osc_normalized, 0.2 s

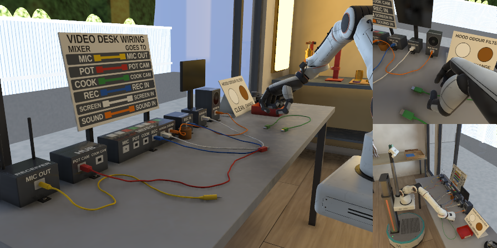R 603 -401 52, -2 43 -90, 100 3 -1, 13, tips 24 43 154, 25 91 156, 9 62 105, -14 57 94, -30 56 85. Base. Camera -66 921 372, 65 -72 -25, -74 -67 0

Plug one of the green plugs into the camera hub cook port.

[-0.002, 0.002, -0.089, 0.001, -0.001, 0.007, 0.82, 0.000, 0.000, 0.000, 0.000, 0.000, 0.000, 0.000, 0.000, 0.000, 0.000, 0.000, 0.000, 0.000, 0.000, 0.000, 0.000, 0.000, 0.000]
